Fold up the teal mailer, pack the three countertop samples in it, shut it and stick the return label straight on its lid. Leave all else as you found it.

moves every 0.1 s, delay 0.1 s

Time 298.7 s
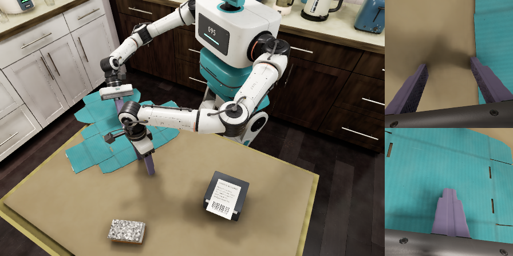C548 R427693420520574436418477448000e437646535 L456694373503600496440505580074e528626369

L493491509503501503500
L493491509505501504500
L492491510507501504500e504495497
L492490510507501505500
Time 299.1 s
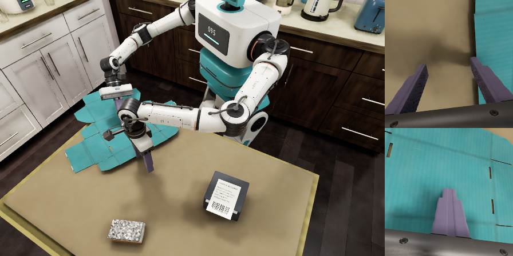C548 R427693420520574436418477448000e437646535 L455691374501600499440501580074e529626368

L490491512507501506500
L489491514508501506500
L489492515508501505500
L490491514507501504500
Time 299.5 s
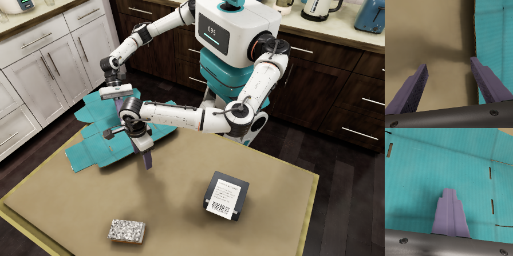C548 R427693420520574436418477448000e437646535 L453686376494600507440490579074e532624366

L493487510505501503500
L495486507504501502500
L492498511504501502500
L488513515503500502500
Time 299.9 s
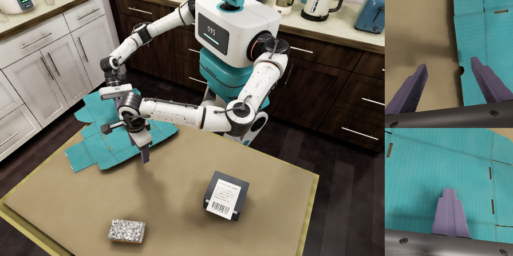C548 R427693420520574436418477448000e437646535 L451682379491599513441484579076e532623366

R502511498 L484523520503500502500
L482523522503500502500
L485518518503500502500
R501511499 L489511512502500502500
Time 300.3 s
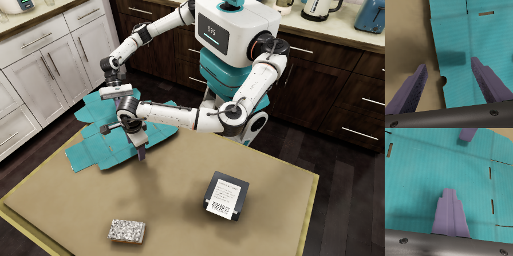C548 R427693420520574436418477448000e437646535 L445690388488598517442479579076e528628369

L492503509503500502500
L493498508504500503500
L494494506505500504500
L494490506507500505500
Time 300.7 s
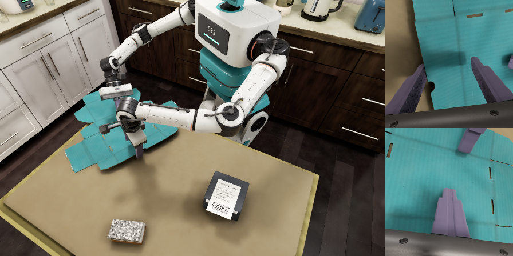C548 R427693420520574436418477448000e437646535 L442690392484596522443472577076e527630370

L493487507507500505500
L492486509
L490490512496500497500e483488509
L489495514489500491460e468481520
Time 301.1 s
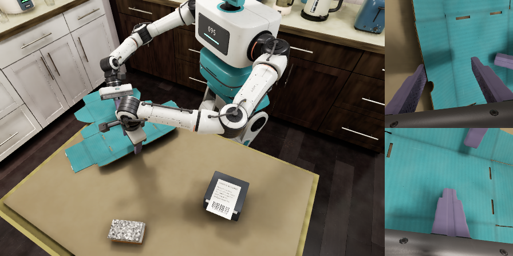C548 R427693420520574436418477448000e437646535 L440685395482595524443470576077e526628371

L491502511486501490460e467484524
L494506506486501491460e471488524
L497508503489500492460
L497509502491500493460
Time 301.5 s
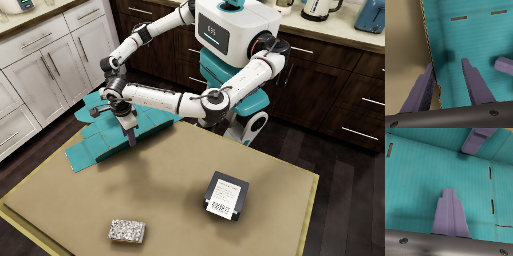C548 R427693420520574436418477448000e437646535 L438686398497600505441494580037e513623381

L498506501495500496463
hold
hold
hold
